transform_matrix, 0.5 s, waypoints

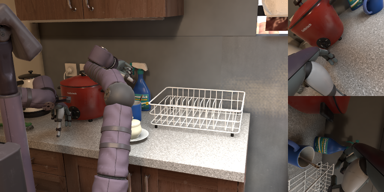R 711 -26 206, 39 -68 -63, 85 53 -5, 6, tips 16 25 122, 17 59 123, 7 35 80, -9 32 70, -22 32 63. L 449 222 41, 0 0 -100, -97 -26 0, 106, tips 15 18 140, 24 -102 141, 6 -102 141, -9 -32 70, -22 -32 62. Camera -568 -571 545, 89 35 -28, 35 -93 -3
right matrix: -0.361 0.849 0.386 0.711 0.515 0.526 -0.676 -0.026 -0.777 -0.046 -0.627 0.206; gripper: 0.006; thumb: 0.016 0.025 0.122; index: 0.017 0.059 0.123; middle: 0.007 0.035 0.080; ring: -0.009 0.032 0.070; little: -0.022 0.032 0.063
left matrix: 0.259 -0.966 -0.002 0.449 -0.966 -0.259 0.003 0.222 -0.004 0.001 -1.000 0.041; gripper: 0.106; thumb: 0.015 0.018 0.140; index: 0.024 -0.102 0.141; middle: 0.006 -0.102 0.141; ring: -0.009 -0.032 0.070; little: -0.022 -0.032 0.062

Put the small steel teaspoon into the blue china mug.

right matrix: -0.361 0.854 0.375 0.682 0.516 0.518 -0.683 -0.026 -0.777 -0.053 -0.627 0.233; thumb: 0.016 0.026 0.122; index: 0.017 0.058 0.123; little: -0.023 0.031 0.062
left matrix: 0.260 -0.966 0.000 0.449 -0.966 -0.260 0.004 0.221 -0.004 -0.001 -1.000 0.042; thumb: 0.015 0.019 0.140; middle: 0.006 -0.103 0.141
